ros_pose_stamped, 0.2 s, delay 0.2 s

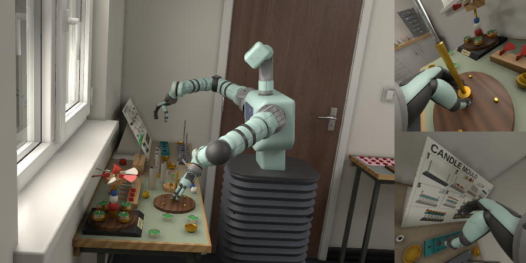R 501 -380 223, 0 0 -100, 70 -71 0, 60, tips 13 3 105, 20 76 105, 5 76 105. L 416 238 36, 42 -7 -91, -16 -99 1, 21, tips 12 -20 104, 21 -53 106, 5 -53 105. Base. Camera 490 1793 689, -9 -97 -23, -99 7 9
right_pose: {position: {x: 0.5008, y: -0.3801, z: 0.2229}, orientation: {x: -0.925, y: -0.381, z: 0.000, w: 0.000}}
right_gripper: {position: 0.0603}
right_thumb: {thumb_x: 0.0126, thumb_y: 0.0028, thumb_z: 0.1045}
right_index: {index_x: 0.0197, index_y: 0.0758, index_z: 0.1051}
right_middle: {middle_x: 0.0055, middle_y: 0.0756, middle_z: 0.1053}
left_pose: {position: {x: 0.4160, y: 0.2377, z: 0.0365}, orientation: {x: 0.973, y: -0.075, z: 0.217, w: 0.021}}
left_gripper: {position: 0.0206}
left_thumb: {thumb_x: 0.0120, thumb_y: -0.0197, thumb_z: 0.1041}
left_index: {index_x: 0.0207, index_y: -0.0529, index_z: 0.1062}
left_middle: {middle_x: 0.0052, middle_y: -0.0530, middle_z: 0.1051}
base: {forward: 0.0000, left: 0.0000, turn_left: 0.000}

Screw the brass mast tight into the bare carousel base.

right_pose: {position: {x: 0.5006, y: -0.3806, z: 0.2229}, orientation: {x: -0.925, y: -0.380, z: 0.000, w: 0.000}}
right_gripper: {position: 0.0604}
right_thumb: {thumb_x: 0.0128, thumb_y: 0.0032, thumb_z: 0.1042}
right_index: {index_x: 0.0197, index_y: 0.0759, index_z: 0.1051}
right_middle: {middle_x: 0.0055, middle_y: 0.0759, middle_z: 0.1054}
left_pose: {position: {x: 0.4149, y: 0.2374, z: 0.0368}, orientation: {x: 0.962, y: -0.164, z: 0.214, w: 0.040}}
left_gripper: {position: 0.0058}
left_thumb: {thumb_x: 0.0138, thumb_y: -0.0373, thumb_z: 0.0992}
left_index: {index_x: 0.0182, index_y: -0.0406, index_z: 0.1015}
left_middle: {middle_x: 0.0045, middle_y: -0.0448, middle_z: 0.1011}
base: {forward: 0.0001, left: 0.0001, turn_left: 0.000}
